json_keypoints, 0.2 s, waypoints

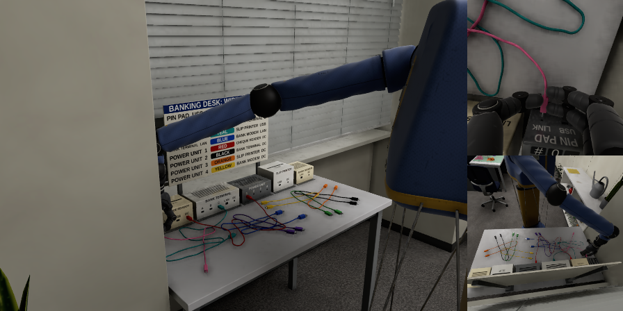R 950 99 32, 5 -3 -100, 33 94 -1, 3, tips 0 -14 158, 15 10 159, -15 13 161. Camera 118 1081 721, 44 -85 -29, -89 -45 -2
{"arm": {"points": [943.8, 102.7, 152.0, 946.2, 88.4, 32.3, 954.0, 110.5, 32.1], "thumb": [0.0, -14.4, 157.9], "index": [15.2, 10.3, 159.5], "middle": [-15.2, 12.8, 160.6]}}

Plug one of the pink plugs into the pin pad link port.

{"arm": {"points": [943.5, 103.4, 152.5, 947.1, 90.6, 32.9, 953.7, 109.5, 32.7], "thumb": [0.0, -0.5, 149.6], "index": [15.2, -0.4, 153.1], "middle": [-15.2, -0.3, 153.4]}}
